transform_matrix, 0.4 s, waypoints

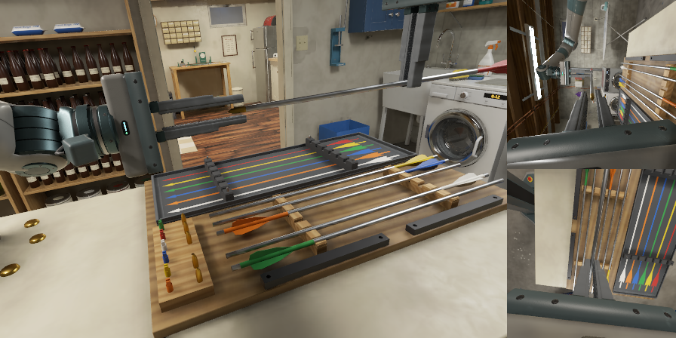R 502 -399 283, 0 0 -100, 98 -21 0, 8. L 573 -72 279, -21 -98 0, -18 4 -98, 18. Base. Camera 202 128 373, 78 -47 -42, -54 -84 -7
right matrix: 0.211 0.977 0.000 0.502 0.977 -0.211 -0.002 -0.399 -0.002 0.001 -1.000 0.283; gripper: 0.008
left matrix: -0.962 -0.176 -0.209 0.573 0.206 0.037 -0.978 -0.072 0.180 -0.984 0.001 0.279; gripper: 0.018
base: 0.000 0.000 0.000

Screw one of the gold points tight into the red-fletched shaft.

right matrix: 0.212 0.977 0.001 0.502 0.977 -0.212 -0.002 -0.399 -0.001 0.002 -1.000 0.283; gripper: 0.000
left matrix: -0.971 -0.113 -0.213 0.573 0.211 0.030 -0.977 -0.072 0.117 -0.993 -0.005 0.279; gripper: 0.000
